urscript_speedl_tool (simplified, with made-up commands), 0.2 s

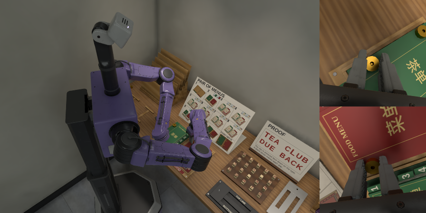R 204 1122 817, 0 100 0, -88 0 -48, 24. L 5 1117 861, 0 77 64, 100 0 1, 23. Base. Camera 1177, 0 72 70, 100 0 0

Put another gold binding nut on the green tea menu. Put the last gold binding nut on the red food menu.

right: speedl(in_tool([0.000, 0.000, 0.000, 0.00, 0.00, 0.00]), a=5)
right: rq_move(212)
left: speedl(in_tool([0.001, -0.001, 0.002, 0.00, 0.00, 0.00]), a=5)
left: rq_move(211)
set_base([0.000, 0.000, 0.00])
